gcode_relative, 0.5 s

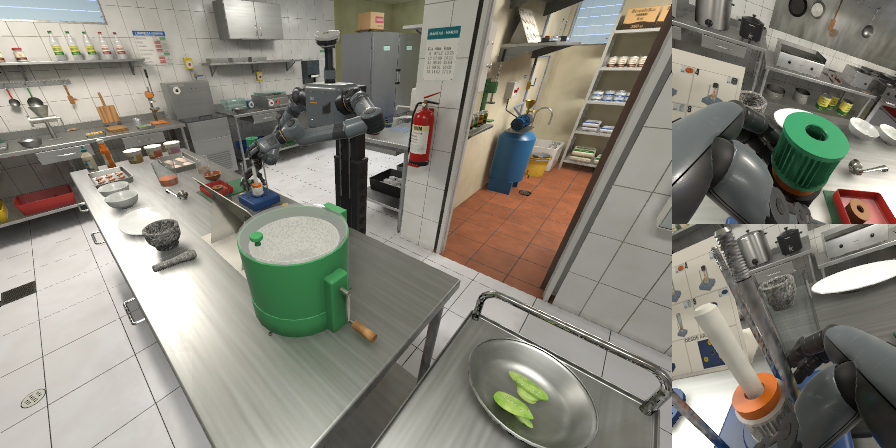R 579 -45 89, 17 81 -57, 98 -21 0, 71, tips 17 1 124, 27 89 125, 6 89 125, -13 41 64. L 584 29 283, 15 -80 -58, -98 -19 0, 49, tips 17 -13 123, 26 -79 125, 6 -78 125, -14 -43 56. Base. Camera 1233 1224 656, -60 -62 -51, -70 71 -3

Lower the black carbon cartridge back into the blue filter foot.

T1 G91 G1 X-16.2 Y-87.4 Z6.3 A-3.4 B0.8 C0.1 S68.7
T1 M100 (thumb) 0.2 3.3 0.0
T2 G91 G1 X0.7 Y-34.6 Z-8.0 A0.0 B0.0 C0.0 S34.0
